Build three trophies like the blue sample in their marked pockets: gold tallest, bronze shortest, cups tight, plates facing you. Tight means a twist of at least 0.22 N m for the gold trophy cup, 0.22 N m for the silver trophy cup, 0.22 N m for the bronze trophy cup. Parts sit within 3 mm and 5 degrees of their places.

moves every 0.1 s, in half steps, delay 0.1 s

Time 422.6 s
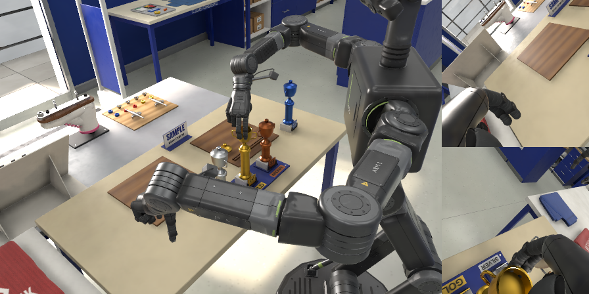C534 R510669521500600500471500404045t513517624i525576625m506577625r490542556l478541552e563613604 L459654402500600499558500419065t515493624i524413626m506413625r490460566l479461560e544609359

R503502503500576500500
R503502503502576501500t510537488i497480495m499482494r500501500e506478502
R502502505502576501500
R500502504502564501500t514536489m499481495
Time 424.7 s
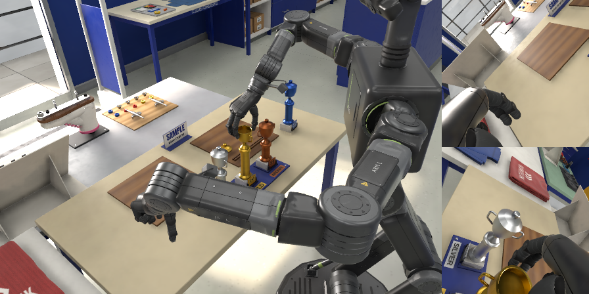C534 R510668521499600499414499450060t514509624i525584625m506584625r490542557l478541552e565609605 L459654402500600499558499418065t515493624i524413626m506413625r490460566l479461560e544609359

R501496503t501499500i499501500m500501500r500499503l500499503
R500480504m500498500r500500502
R500460511t501503500i500498500r500499505l500499504
R490464539499498502500t500508500i500493500m500493500
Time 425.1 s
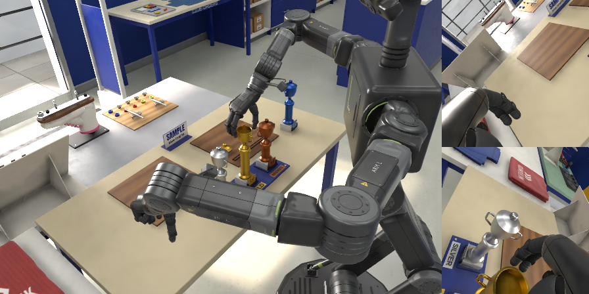C534 R510666521499600499414499450066t515506624i524587625m506587626r490541562l478540556e565608605 L459654402500600499558499419065t515493624i524413626m506413625r490460566l479461560e544609359

R477484575499496502500t500513500i500488500m500488499
R468510601497496503500t500512500i500488500m500488500e563512531
R465528607497496503500t500510500i500490500m500489500
R464538609498494504500i499497500m500497500r500500499
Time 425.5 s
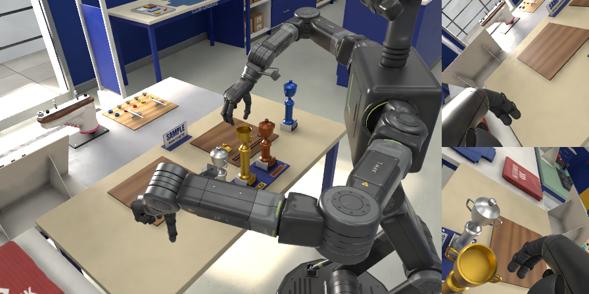C534 R505664537498600498415497448041t515519624i524575625m506575625r490540566l478539560e575608610 L459654402500600499558500419065t515493624i524413626m506413625r490460566l479461560e544609359

R464542609498494504500t500498500m500499500
R465544607498494504500t500501500i500498500m500498500
R466548605498494504500t501509498i500494499m500494498l501500499
R470558590t500501500i501500500m500499500l501500500
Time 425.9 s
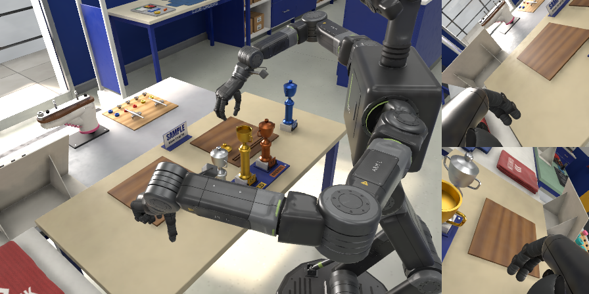C534 R497674559496600496417495444035t515521624i523571625m506571625r490540566l478539559e584613614 L459654403500600499558499418065t515493624i524413626m506413625r490460566l479461560e544609359

R475568574498496504500t500503500i500499500m500498500
R484580552t499497501i500501501m500502501r500500501e491526496
R490586533e485528494
R496592514m500501500e482528492
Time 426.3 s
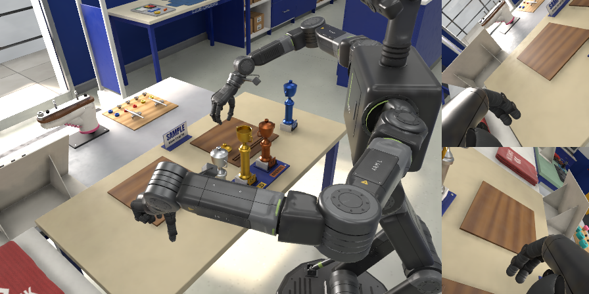C534 R492689573495600495418493442030t515524624i524570625m506569625r490540566l479539559e584619614 L459653403500600499558499418065t515493624i524413626m506413625r490460566l479461560e544609359

R500594504e476532490
R502578501e482532490
R502562501
R503538499
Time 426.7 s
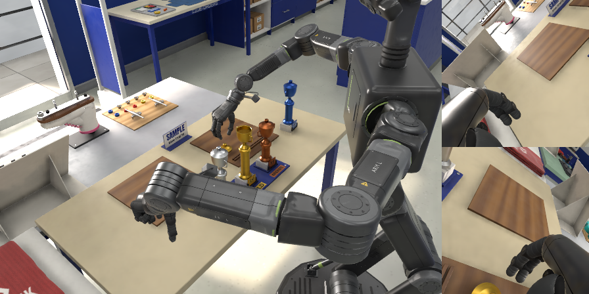C534 R492707574495600495419493442031t515524624i524570626m506570625r490540566l479539560e579625612 L459654403500600499558499419065t515493624i524413626m506413625r490460566l479461560e544610359

hold
R502500501
hold
Rt500502500i500497500m500499500
R502510501t500505500i500495500m500495500
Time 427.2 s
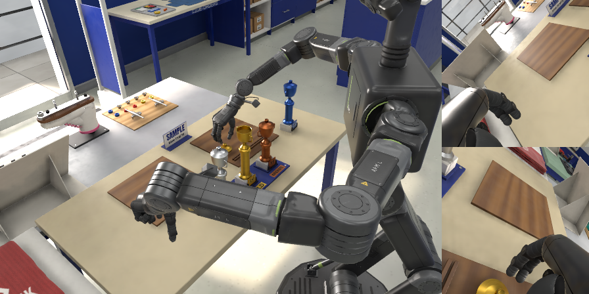C534 R492710574494600495419493442031t515524624i524570626m506570625r490540566l479539560e578628611 L459654403500600499558499418065t515493624i524413626m506413625r490460566l479461560e544609359

R502524501t500505500
R502530501t500502500m500499500
R502526501t500506499i500496499m500498499r500500498l500500499
R502516501t500503500i500495500m500496500r500500499l499500500
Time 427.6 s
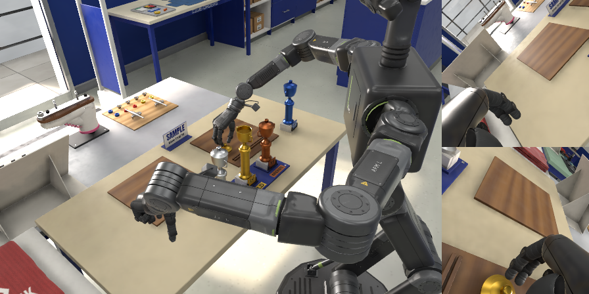C534 R492715574495600495419493442023t515528624i524565626m506566625r490540566l479539559e578630610 L459654403500600499558499419065t515493624i524413626m506413625r490460566l479461560e544609359

R503508499t500504500i500494500r500501500l500500501
R502502501t500503500i500495500m500496500r500500501l500500501
Rt500504500i500494500m500496500
Rt500504500i500498500m500496500
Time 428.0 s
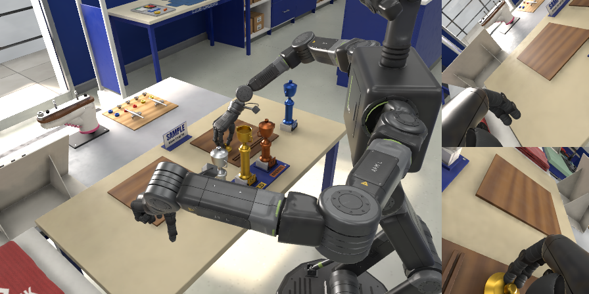C534 R492717574494600495419493442013t515532624i524559626m506561625r490540566l479539560e577632610 L459654403500600499558499418065t515493624i524413626m506413625r490460566l479461560e544609359

Rt500499500i500500499m500496500
Rt500498500m500496500
Rt500502499i500497499m499500500
Rt501509498i499495499m500500499r500500499l501500499
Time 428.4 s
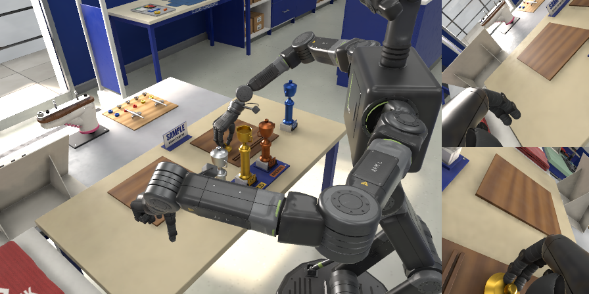C534 R492717574494600495419493442011t515531625i524558625m506557625r490540566l478539560e577632610 L459654403500600499558499419065t515493624i524413626m506413625r490460566l479461560e544609359

Rt501510498m500500499r500500497l501500497
Rt501508498m500498499
Ri499495499m500496499r500500497l501500497
Rt501507498i499494498r500500497l500500497
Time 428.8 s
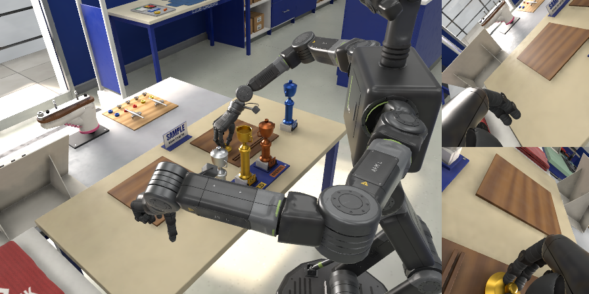C534 R492717574494600495419493442009t515534624i524558626m506558625r490540564l479539557e577632610 L459654403500600499558499418065t515493624i524413626m506413625r490460566l479461560e544609359

hold
Rt501508498r500500497l500500498
Rr500500497l501501498
Rt502509498l501501498
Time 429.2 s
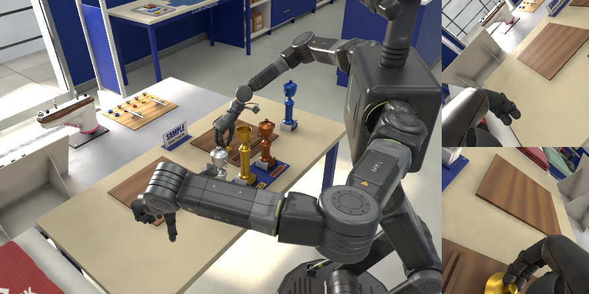C534 R492717574494600495419493442008t515534624i524557625m506557625r490540560l479539554e577632610 L459654403500600499558499419065t515493624i524413626m506413625r490460566l479461560e544609359

R502496501r500501498l500501498
R502478501r500501498
R502450501m500497498l500501499
R500420500t502510497i498494498r500501499l500501499e516456513
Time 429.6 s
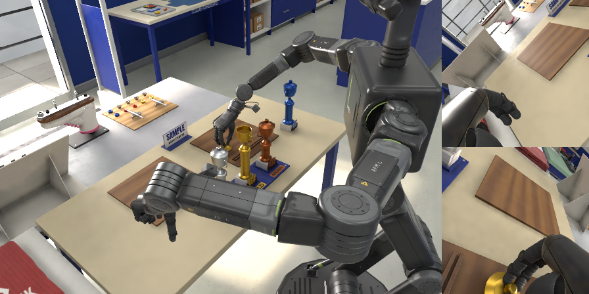C534 R492715574495600496419493442008t515534625i524557625m506557625r490541557l479540552e578631610 L459654403500600499558499419065t515493624i524413626m506413625r490460566l479461560e544609359

R503402499e518448514
R503392499r499501499l500501499
R503390499t502511497i499493498r499501499
R502390496m500496499
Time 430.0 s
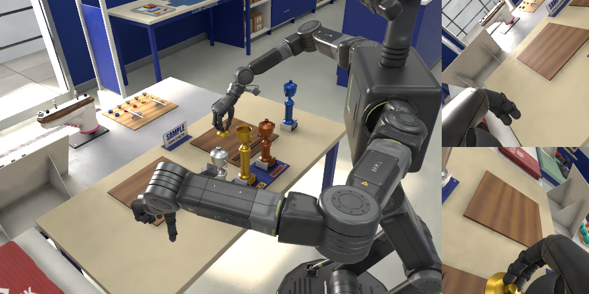C534 R492695574494600496418493443008t515535624i524557626m506557624r490542556l478542551e582622613 L459654403500600499558499418065t515493624i524413626m506413625r490460566l479461560e544609359

R504392491r500501499
R511396474i498492497
R519402456m499496498e510464502 Le500502500
R527414427
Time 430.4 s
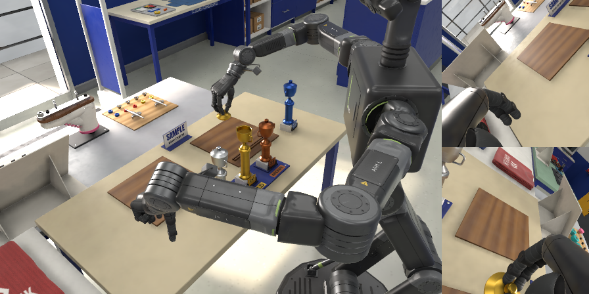C534 R493674571494600495418493443007t515535625i524557626m507557625r490542556l478542551e586616615 L459654403500600499558499418065t515493624i524413626m506413625r490460566l479461560e544609359

R535428404
R541442389
R542450385
R542454385e463466484
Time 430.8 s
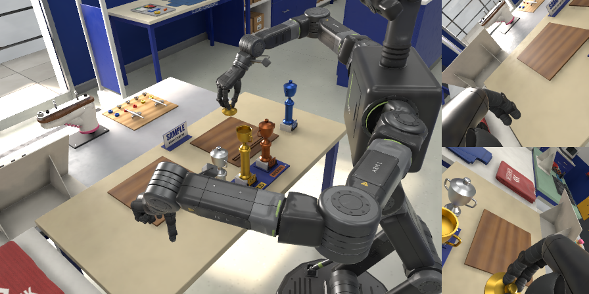C534 R500659551494600496419493442007t515535625i524557626m506557624r490543556l478542551e585610614 L459654403500600499558499419065t515493624i524413626m506413625r490460566l479461559e544610359

R542454387
R539464393
R536482405499500497500
R526508433
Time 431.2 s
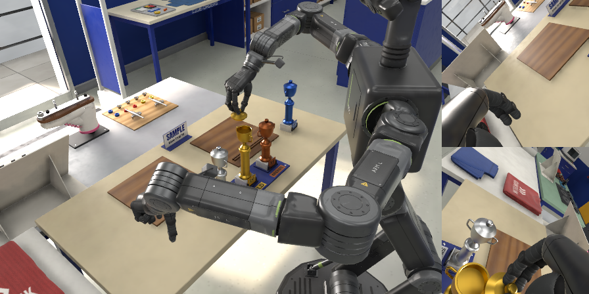C534 R508652528494600496419493442007t515535625i524557626m506557624r490543556l478542551e576603610 L459654402500600499558499419065t515493624i524413626m506413625r490460566l479461560e544610359

R514532467t502511496m500498499r500501500
R508534491
hold
hold
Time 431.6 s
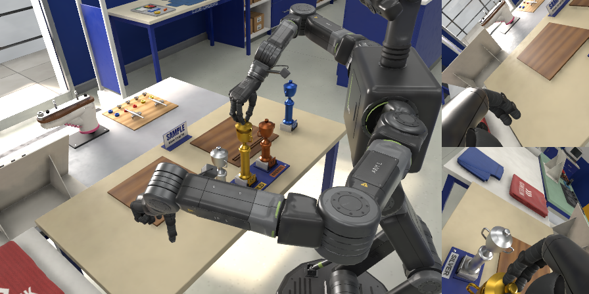C534 R510657521495600496419494442007t515535624i524557626m506557625r490543556l478542551e569603607 L459654402500600499558499418065t515493624i524413626m506413625r490460566l479461559e544610359

hold
hold
R501500503499500502500
R502502505497500503500
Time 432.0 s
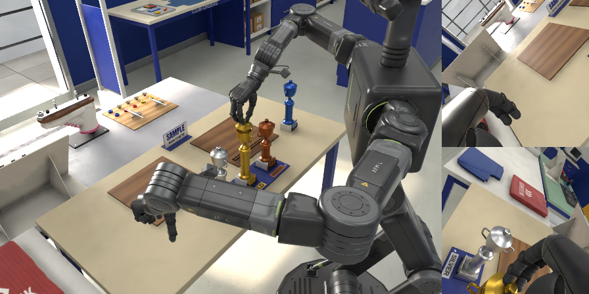C534 R510657521495600495419493442007t515535624i524557626m506557625r490543556l478542551e569604607 L459654402500600499558499419065t515493624i524413626m506413625r490460566l479461560e544610359

R504506506
R505508504
R504510500
R503510499
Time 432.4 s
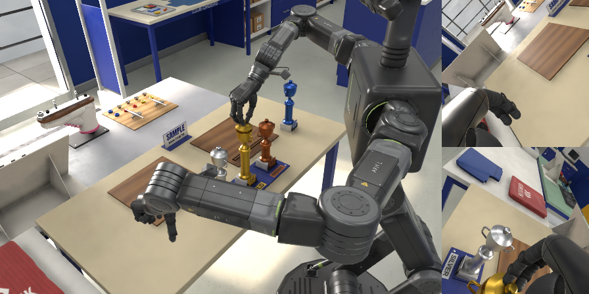C534 R510658521494600494419492443007t515535624i524557626m506557625r490543556l478542551e570605608 L459654403500600499558499419065t515493624i524413626m506413625r490460566l479461560e544610359

R502510501
R502508501
hold
R504500502
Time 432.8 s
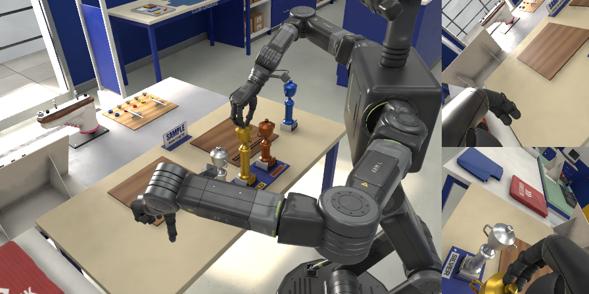C534 R510661521494600494419492443007t515535624i524557625m506557624r490543556l478542551e570606608 L459654402500600499558499418065t515493624i524413626m506413625r490460566l479461560e544610359

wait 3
Rt502508498m500498500
Rt501503499i499497499m500499500
Rt500499500i500501500m500501500
Rt500499500
Rt500498500i500502500m500502500
Rt500498500i500502500m500503500
Rt500495500i500506500m500506500r500499501l500500501
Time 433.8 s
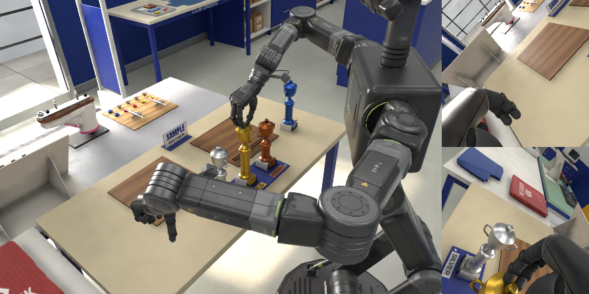C534 R510661521494600494419492443012t514532624i524559626m506559625r490543556l478542551e570606608 L459654402500600499558499418065t515493624i524413626m506413625r490460566l479461560e544610359

Rt500494500i500508500m500507500r500498504l500498504
Rt501496500r500499503l500499503
Rr500498506l500499504
Rr500499504
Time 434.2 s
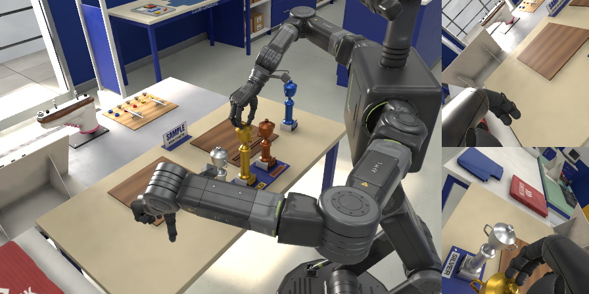C534 R510661521494600494419492443024t515527624i524567626m506566625r490542559l478541554e570606608 L459654402500600499558499418065t515493624i524413626m506413625r490460566l479461560e544610359

Rm501501500r500500504l501498504
Rr500500503
Rl501499503
Rr500500502
Rr500500501
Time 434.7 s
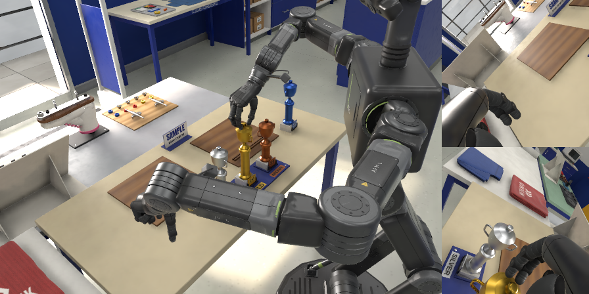C534 R510661521494600494419492443025t515527624i524567626m507567625r490540565l479539559e570606608 L459654402500600499558499418065t515493624i524413626m506413625r490460566l479461560e544610359

R501492503
R503486503
R504470511
R508456521e525478508
R513446551503500499500
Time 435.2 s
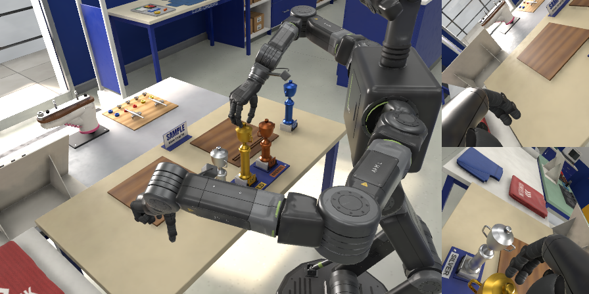C534 R510658522494600494419492442025t515527624i524567626m507567625r490541566l479539559e571605608 L459654402500600499558499419065t515493624i524413626m506413625r490460566l479461560e544610359

R520444580503500497500
R523442599503500497500
R523440603504500495500
R523440603
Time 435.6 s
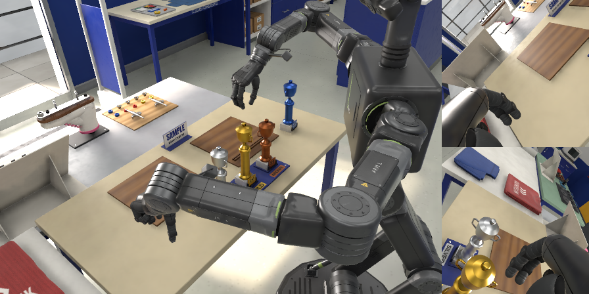C534 R514647536495600496418494442025t515527624i524567626m507567625r490541566l479539559e585603613 L459654402500600499558500418065t515493624i524413626m506413625r490460566l479461560e544610359

R523440603504500495500
R522442601504500495500
R520444596504500495500
R518452580
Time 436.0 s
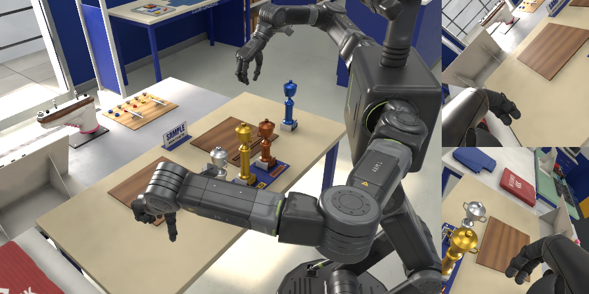C534 R518635557498600498418497442025t515527624i524567626m507567625r490541566l479539559e599606617 L459654403500600499558499418065t515493624i524413626m506413625r490460566l479461559e544610359

R514464558502500496500
R507480534
hold
hold
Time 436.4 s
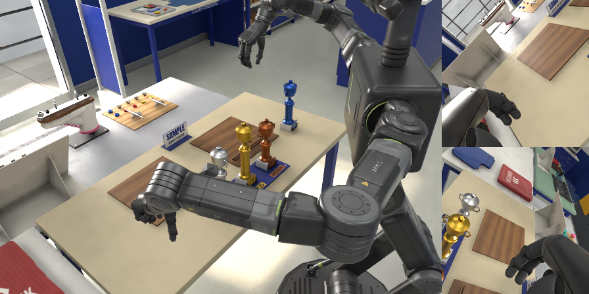C534 R521627570500600499418499442025t515527624i524567626m507567625r490541566l479539559e604608617 L459653403500600499558499419065t515493624i524413626m506413625r490460566l479461560e544610359

R500498500
hold
hold
hold
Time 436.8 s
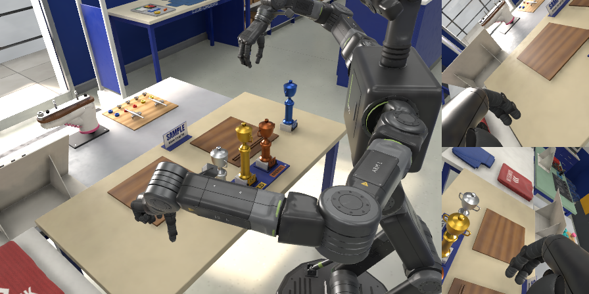C534 R521627570500600499418500442025t515527624i524567626m507567625r490541566l479539559e604607617 L459654403500600499558499418065t515493624i524413626m506413625r490460566l479461560e544610359

hold
hold
hold
hold
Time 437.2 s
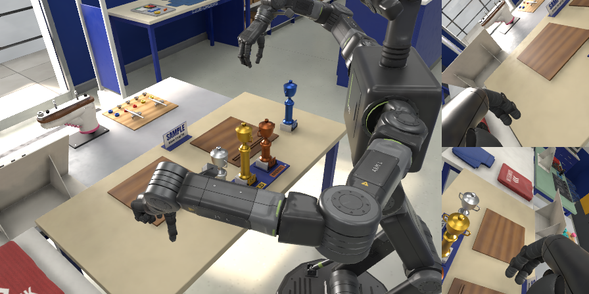C534 R521627570500600499418500442025t515527624i524567626m507567625r490541566l479539559e604607617 L459654403500600499558499418065t515493624i524413626m506413625r490460566l479461560e544610359

hold
